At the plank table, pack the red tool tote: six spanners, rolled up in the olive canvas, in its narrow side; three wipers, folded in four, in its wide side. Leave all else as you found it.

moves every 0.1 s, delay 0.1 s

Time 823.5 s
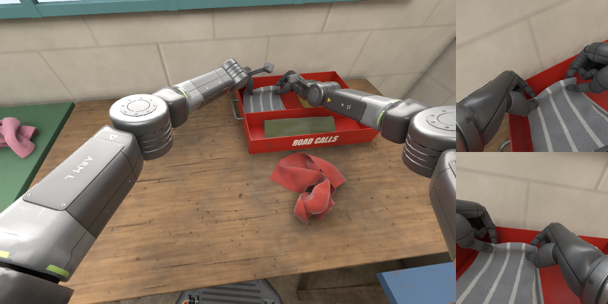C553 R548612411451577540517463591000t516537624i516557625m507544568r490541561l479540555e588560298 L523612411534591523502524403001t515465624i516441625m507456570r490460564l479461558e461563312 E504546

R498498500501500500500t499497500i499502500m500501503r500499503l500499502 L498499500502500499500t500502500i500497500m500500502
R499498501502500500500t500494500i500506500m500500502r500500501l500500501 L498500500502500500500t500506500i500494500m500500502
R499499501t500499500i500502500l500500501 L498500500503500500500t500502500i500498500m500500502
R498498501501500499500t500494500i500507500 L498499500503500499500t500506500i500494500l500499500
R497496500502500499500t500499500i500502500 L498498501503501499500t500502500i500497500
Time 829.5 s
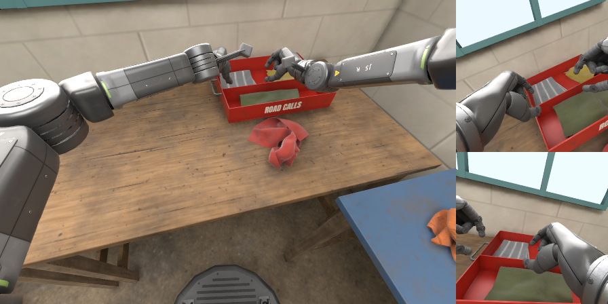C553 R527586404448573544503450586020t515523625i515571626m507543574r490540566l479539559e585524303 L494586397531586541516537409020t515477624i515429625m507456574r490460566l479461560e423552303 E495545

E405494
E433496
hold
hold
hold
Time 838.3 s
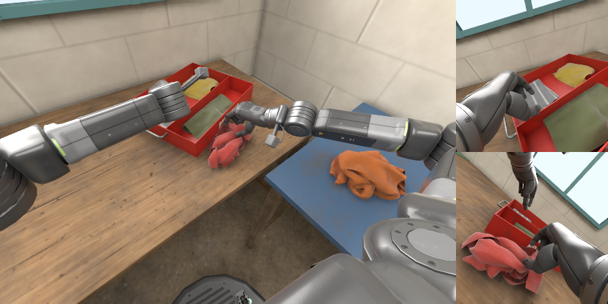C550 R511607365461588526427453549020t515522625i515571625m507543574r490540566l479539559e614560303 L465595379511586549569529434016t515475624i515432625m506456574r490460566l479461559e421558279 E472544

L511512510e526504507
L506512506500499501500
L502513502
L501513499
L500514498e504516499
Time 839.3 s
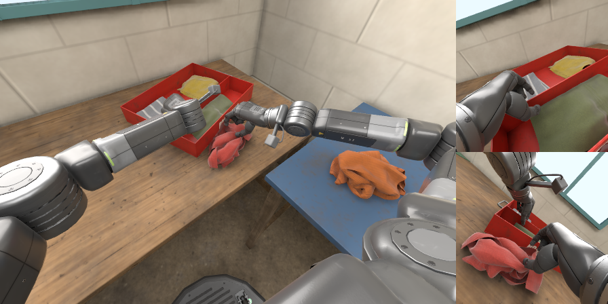C550 R510607365461588526427453549020t515522625i515571625m507543574r490540566l479539559e614560303 L469609384507586550571531437016t515475624i515432625m506456574r490460566l479461559e434567281 E472544

hold
hold
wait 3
L499498498
hold
hold
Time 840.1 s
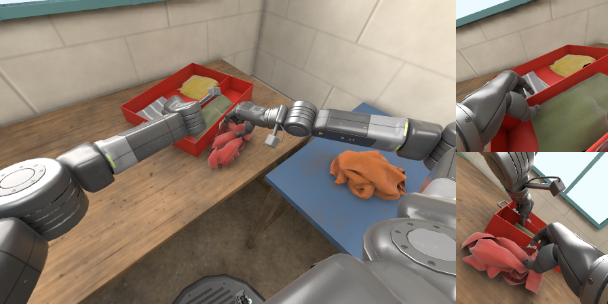C550 R510607365461588526427453549020t515522625i515571625m507543574r490540566l479539559e614560303 L469610384507586550571531437016t515475624i515432625m506456574r490460566l479461559e434568281 E472544

hold
Lt500497500i500503500
Lt500493499i501507499m500500498r500499498l500500499
Lt500499500i500501500m499500500r499500500l500500501
Lt501491498i501509498m500500499r500500499l500500499
Lt500500501i500500501m500500501r500500501l500500501
L499500499t500496499i500504499
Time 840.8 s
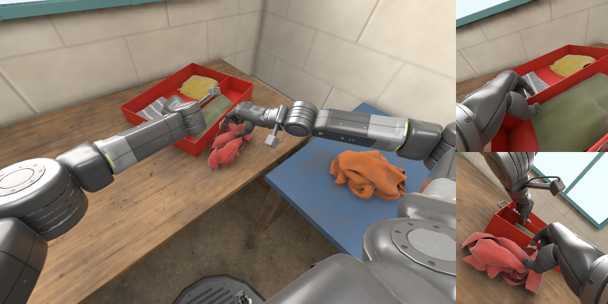C550 R510607365461588526427453549020t515522625i515571625m507543574r490540566l479539559e614560303 L469610384507586550571531437005t516468623i516439624m506456574r490460565l479461559e434568281 E472544

Lt501484494i502516494m500500498r500499498l500500499
Lt500497499i500503499m499500500r499500500l500501500
Lt501492498i501508498m500500498r500500498l500500498
Lt502481493i503518492m500500497r500500497l500500497
L500499498t504471485i506527484l501499497
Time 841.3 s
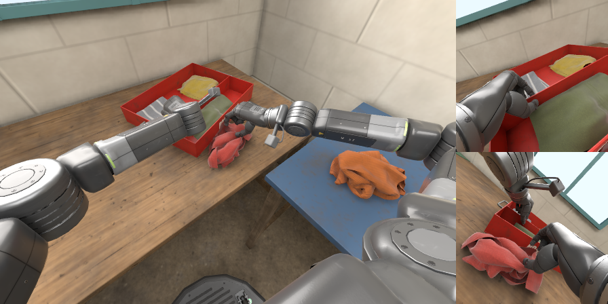C550 R510607365461588526427453549020t515522625i515571625m507543574r490540566l479539559e614560303 L468610384507586550571531437000t516461622i517446623m506456572r490460564l478461558e434568281 E472544

Lm500500497r500500497l501499498
Lt502472485i504528483m500500497r500500497l501499498
L500499499m500500497l500500498
Lm500500497r500499497l500500498
Lm500500497l500500498
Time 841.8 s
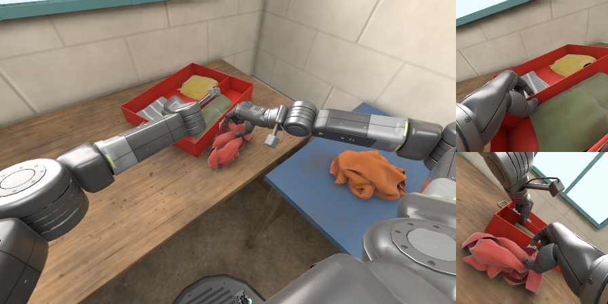C550 R510607365461588526427453549020t515522625i515571625m507543574r490540566l479539559e614560303 L469610384507586550571531437000t517459621i517447623m506456567r490460560l479460554e434568281 E472544

hold
Lm500500497r500499498l500499498
hold
L499500499500501500500
L498500500m500499499r499499499l500499499
L495500501500501500500
L491500502500501500500
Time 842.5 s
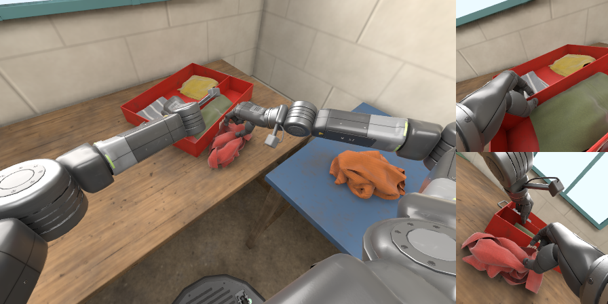C550 R510607365461588526427453549020t515522625i515571625m507543574r490540566l479539559e614561304 L469611384507586550571531436000t517459621i517447623m506456563r490458556l478459551e434569281 E472544

L487500504500501500500
L484500505500501500500
L482500506500501501500
L481500506500501501500t502470484i506525485
L482500506500501500500
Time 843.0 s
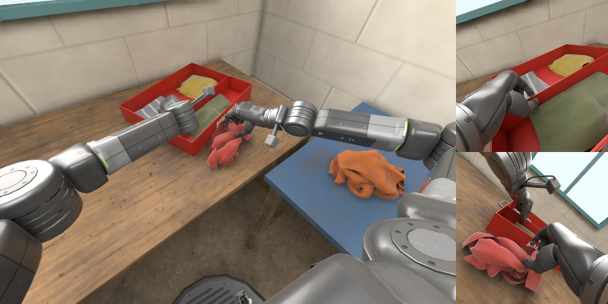C550 R510607365461588526427453549020t515522625i515571625m507543574r490540566l479539559e613561304 L465610386509586549569530434000t517460622i517448622m506455563r490457556l478458551e431569281 E472544

L484500505501501500500
L484500505501501500500
L485500505500502501500
L483500506500501501500
L481500507500500501500
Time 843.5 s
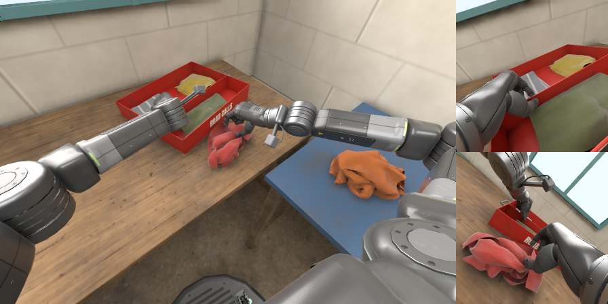C550 R510607365461588526427453549020t515522625i515571625m507543574r490540566l479539559e613561304 L460610388511586549566530431000t517460622i517448622m506455563r490457556l478458551e429569280 E472544

L482500506500501500500
L485500505
L484500506501501500500
L482500507501501501500e500496501
L485500506
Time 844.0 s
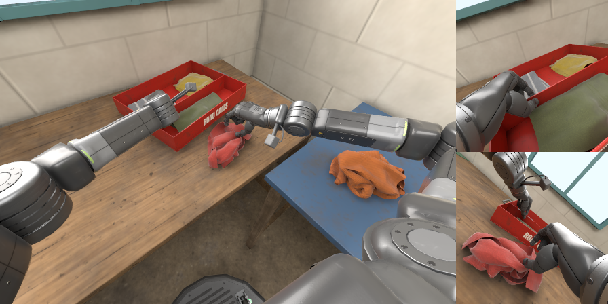C550 R510607365461588526427453549020t515522625i515571625m507543574r490540566l479539559e613561304 L454610392513586549564530430000t517460622i517448623m506455563r490457556l478458551e428568280 E472544

L486500505500501501500
L488500504
L489500503
hold
hold
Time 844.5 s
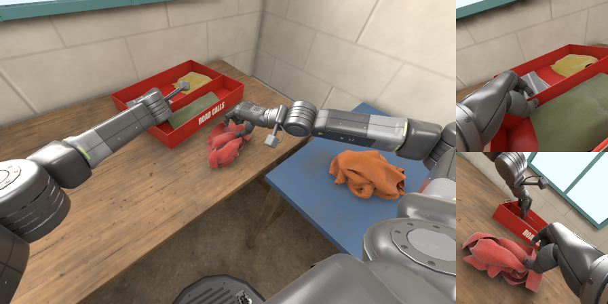C550 R510607365461588526427453549020t515522625i515571625m507543574r490540566l479539559e613561304 L451611394514586549562531428000t517460622i517448623m506455563r490457556l478458551e428567280 E472544

hold
L494500500500500500500
hold
hold
L496500499t501471484i506526484
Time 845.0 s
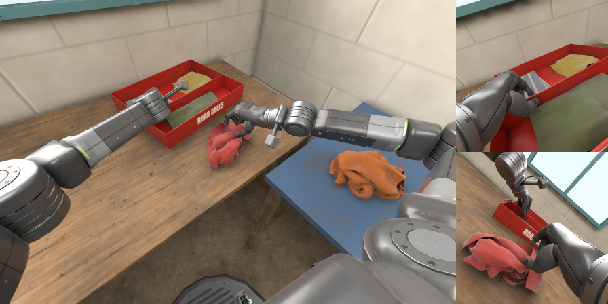C550 R510607365461588526427453549020t515522625i515571625m507543574r490540566l479539559e613561304 L450611394514586548562530428000t517460622i517448623m506455563r490457556l478458551e428567280 E472544

hold
hold
L498500499500499501500t499477489i504521489
Lt499482492i503517492
L499500499500499501500t500491497i502509496
L500500499t501500500i499501500
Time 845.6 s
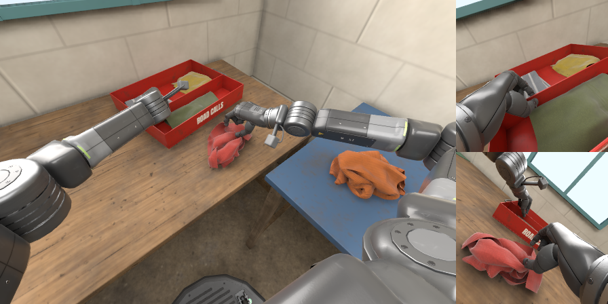C550 R510607365461588526427453549020t515522625i515571625m507543574r490540566l479539559e614561304 L450611394513586548562531428000t517460622i518447623m506455563r490457556l478458551e428567280 E472544

L500500499500499500500t500501500i499500500
L501500499499498500500i499500499
L500499497i500501499
L498497494500499501500t500501500i500500499
L493497489500499501500t500504500i500497500
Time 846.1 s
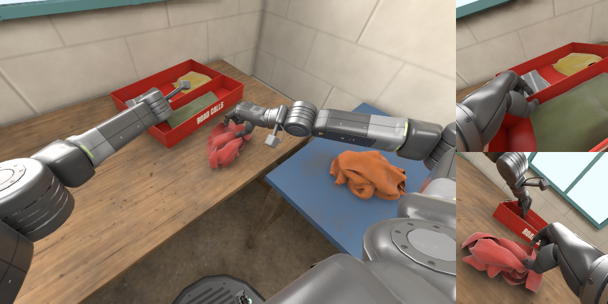C550 R511607365461588526427453549020t515522625i515571625m507543574r490540566l479539559e614560303 L450611394512587548564530429000t517461622i516444624m506455563r490457556l478458551e429567280 E472544

L488498483499498501500i500497499
L485498480499498502500
L483498479499498502500
L484499480498498501500t499503501i499498501m500501504r500500503l500502503
L485499482498498501500t499504502i499496502r500501504l500501503e481496492
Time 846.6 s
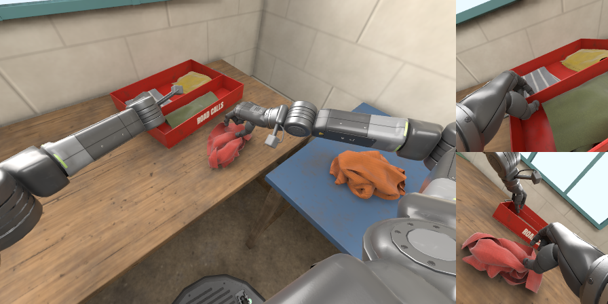C550 R511607365461588526427453549020t515522625i515571625m507543574r490540566l479539559e614560303 L443611385507588547565531431002t517465622i516441623m506455563r490457556l478458551e419567276 E472544

L489499486t498504502i499497502m500501511r500502509l501502508
L493499491t499495500i500502500m500500508
L497499495t499500501i500499501m500500506l501501505
Lt500495499i500504499l500500501
Lt500503501i500498501
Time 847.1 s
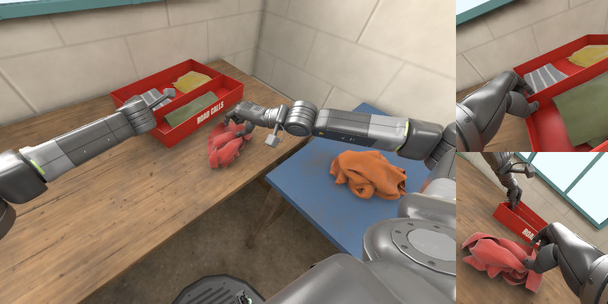C550 R511607365461588526427453549020t515522625i515571625m507543574r490540566l479539559e614560303 L439610380506589546566531432004t515467624i516438625m507457574r490459565l479461559e412566273 E472544

Lt500500501i500501500
Lt500499500i500501500
Lt501488497i502511497m500500498r500500498l501500499
Lt500497499i500501500m499500500r500500501l501500500
Lt501492497i501506498m500500499r500500499l501500499
Lt501484494i502514494m500500497r500500497l500500498
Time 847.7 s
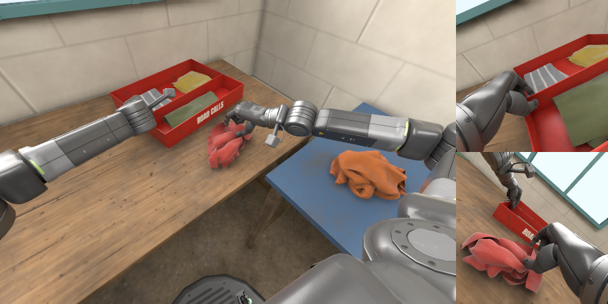C550 R511607365461588526427453549020t515522625i515571625m507543574r490540566l479539559e614560303 L439610380506589546566531431000t516461623i516443624m506457573r490460565l479461559e412566273 E472544

Lt503473487i505526487r500500497
Lt503472485i505527485m500500497r500500497l501500497
Lt504472485i506527485m500500497r500500497
Lt504471484i506528483m500500497l501499498
Lm500500497r500499497l500500498
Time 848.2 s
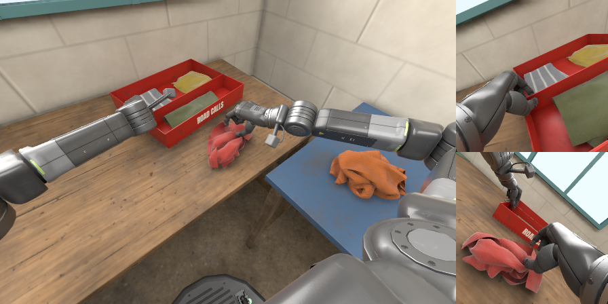C550 R511607365461588526427453549020t515522625i515571625m507543574r490540566l479539559e614560303 L439611380506589545566530431000t516457622i517446623m506456569r490460561l479460555e412566273 E472544

Lm500500497l500500498
Lm500500497r500499497l500500498
L499498499
L498498500t503471484m500499498r500499498l500499498
L496498501500501501500
L493498503500502501500
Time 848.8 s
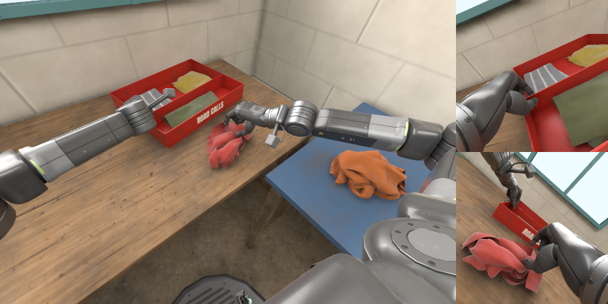C550 R511607365461588526427453549020t515522625i515571625m507543574r490540566l479539559e614560303 L439611380506589545566530431000t516458622i517446623m507456564r490458557l478459552e412566273 E472544

L489498505500503500500
L487498507500503500500
L485498507501503500500
L487498506501503500500
L487498506501503500500
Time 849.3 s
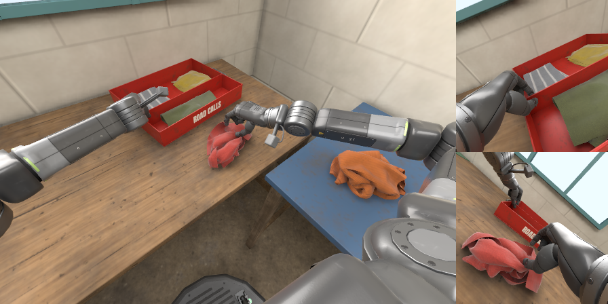C550 R511607365461588526427453549020t515522625i515571625m507543574r490540566l479539559e614560303 L435611383509589545562530428000t517458622i517446623m507455563r490458556l478459551e411566273 E472544

L486498507500503501500
L486498507500503501500
L487498506500503500500
L487498507501503500500
L487498507501503500500
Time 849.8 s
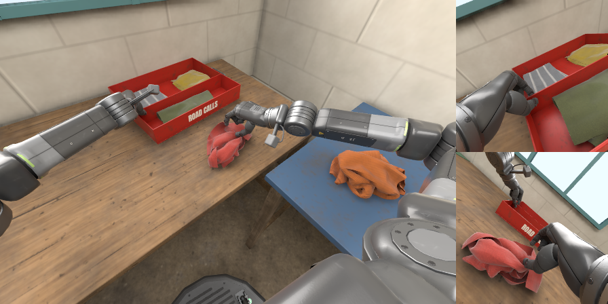C550 R510607365461588526427453549020t515522625i515571625m507543574r490540566l479539559e614560304 L430611387512589544557530424000t517458622i517446623m507455563r490458556l478459551e410566273 E472544

L488498507500504500500
L488498507500504500500
L487498507501503501500e505496503
L488498507501503501500
L489498506
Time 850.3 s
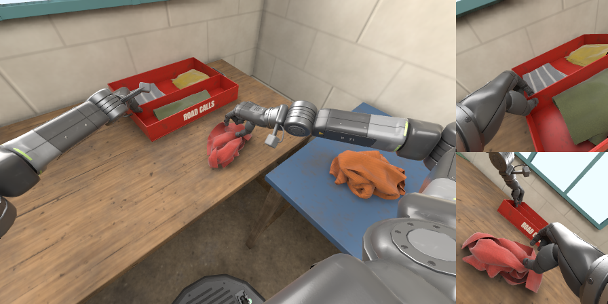C550 R510607365461588526427453549020t515522625i515571625m507543574r490540566l479539559e614561304 L426611391514589543552530420000t517458622i517446623m507455563r490458556l478459551e412566274 E472544

L491498504500501500500
hold
L495498500
L496498499501500500500
hold
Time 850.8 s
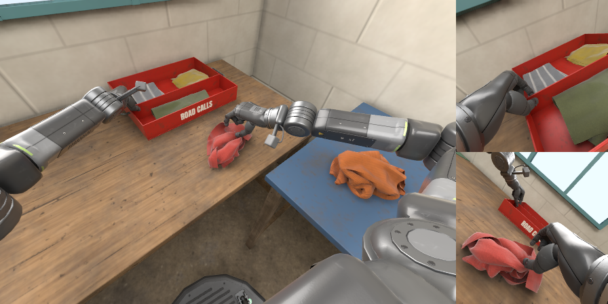C550 R510607365461588526427453549020t515522625i515571625m507543574r490540566l479539559e614561303 L424611393515589543551530419000t517458622i517446623m507455563r490458556l478459551e414565275 E472544

hold
R503499498 Lt501471483m500500499r500499499l500499500
R506499498501501501500t500499500i500501500 L499498498t500473486i505525486
R511499497503502501500 Lt499478489i504521489
R515500497503503501500i500501500 Lt500484493i503515493
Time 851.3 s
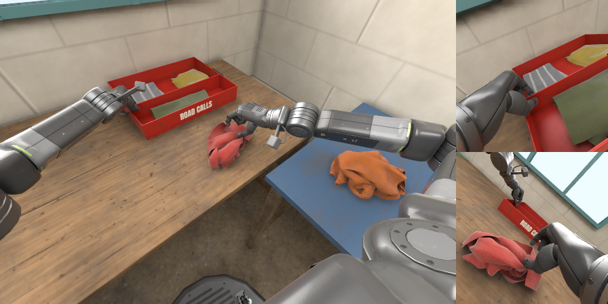C550 R512607365461588527427452549021t515522625i515572625m507543574r490540566l479539559e615560302 L423611392515589543551531420000t517458622i517446623m507455563r490457556l478458551e413565274 E472544

R518501497504503501500t500499500i500501500 Lt500495498i501506498
R520501497504503501500 L500498498t500501500i499500500
R515501496503502501500
R507500497
L500499498
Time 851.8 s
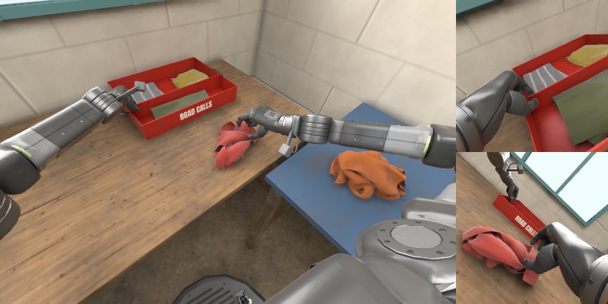C550 R521608364461585534430448550022t515521624i515573625m507543574r490540566l479539559e619556296 L423611392515589543551531420000t517460622i516444624m507455563r490457556l478458551e413565274 E472544

hold
Li500502499
Re500505499 Le501500500
Lt500498499i501503498
hold
Re500505499
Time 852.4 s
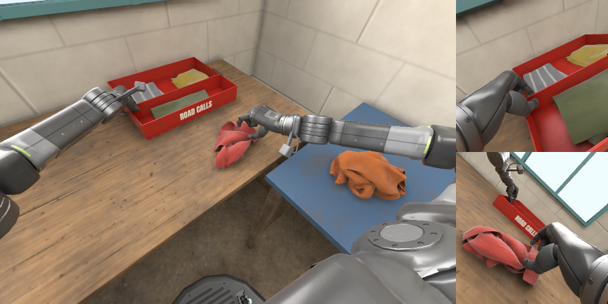C550 R521608364461585534430448550022t515521624i515573625m507543574r490540566l479539559e619556296 L423611392515589543551531420000t517459622i516444624m507455563r490457556l478458551e413565274 E472544

Re502508498 Lt498501501i499499501m500501511r500503510l501503508
Lt499494499i500506499m500501509r500502508l501502506
Re501509497 Lt500486495i502514495m500500504r500500503l501501503
Lt501486494m500500497r500500497l501499498
Re501508497 Lt501491497i502510497r500500497
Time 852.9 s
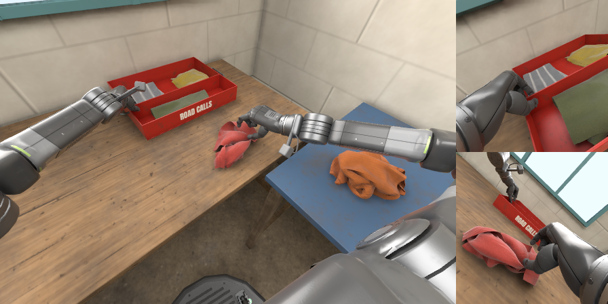C550 R521608364461585534430448550022t515521624i515573625m507543574r490540566l479539559e620559295 L423611392515589543551531420000t516458623i516444624m507456571r490459563l479460557e413565274 E472544

Lt500495498i501506498m500500497r500500497l500499498
R502500498501501500500t500499500i500501500e502509495 Lt500498499i500503499m500500499r500499499
R508500498502502500500e504508491 Lt500499500i500500499m500500502r500500501l500500501
R512501496502502500500e506507487 Lt500500499i500499500m500500502
R513500497503502501500t500498500i500501500 Lt500499500i500501500
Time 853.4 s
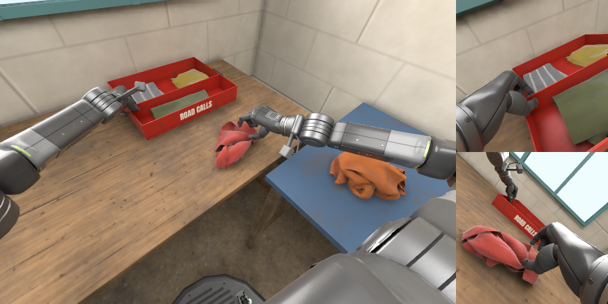C550 R523608364461585536431447550023t515521624i515574625m507543574r490540566l479539559e621563292 L423611392515589543551531420000t516459623i516444624m507456568r490459560l479459554e413565274 E472544

R514503498505504501500 L500499498t500500499i500500499
R513506498506505501500t500497500i500502500 Li500500499
R508509499507506501500 L500497498t500508500i500494500m500500501r500500501l500501501
R502511500508506501500i500502500 L500494498t499508501i499494501m500500502r500500502
R497512500507506501500 L500489498t499511502i499490501l500501502
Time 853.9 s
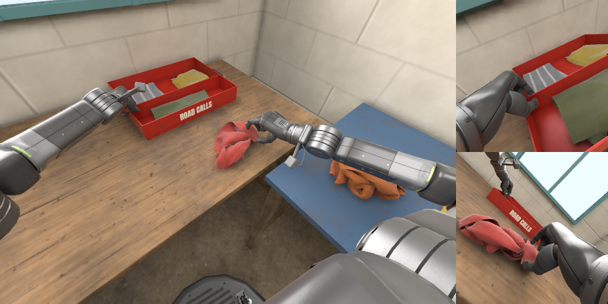C550 R529612364463581546436442550027t515518624i515576625m507543574r490540566l479539559e623576282 L423611392515589543551531420000t516461622i516441624m507456569r490459561l479460555e413565274 E472544

R494511501506505501500 L500484498t499508502i499494501m499500502r500500502
R493508502504503501500 L500479498t500506501m499500502r500500502l500500502
R494506502502502501500 L500477496t500504500m500500502
R495503501501501501500 L500476490500501499500t500502500m500500502r500500502l500500502
R496501500 L501478482500501497500t500502500i500499500m500500502
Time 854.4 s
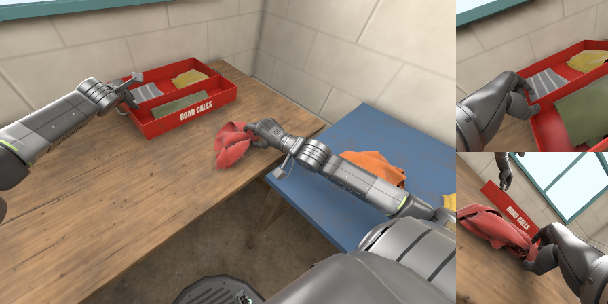C550 R527617366465576555441436549028t515517624i515577625m507543574r490540566l479539559e616594276 L424603392515589543551531420014t515473624i515432625m506456572r490459564l478461558e411561274 E472544

R498500500 L501482473500501496500e471490482
Rt501499500 L502483465500501494500e466491476
L502486459500501493500e465495471
Rt501498500 L503487457500502493500e467497469
L503487456500502493500e470498468
